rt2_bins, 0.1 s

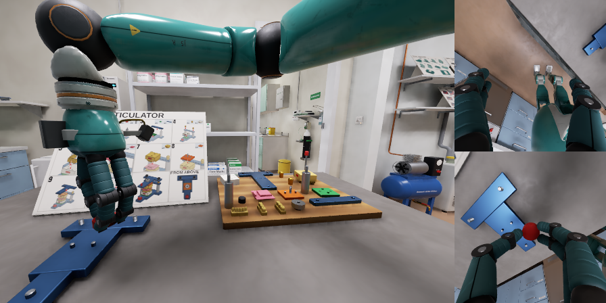R 447 -88 88, 0 1 -100, -97 -25 0, 23, tips 0 -21 145, 12 19 146, -12 19 146. L 398 227 232, 0 0 -100, 0 -100 0, 126, tips 0 75 145, 12 -74 147, -12 -74 147. Base. Head -46 9. Camera 172 -67 214, 69 -71 -16, -72 -70 0

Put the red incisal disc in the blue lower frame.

0 128 143 125 128 127 149 240 128 128 128 128 128 128 128 128 128 128 128 128 128 128 128 0 128 128 128 128 128 128 128 128 128 128 128 128 128 128
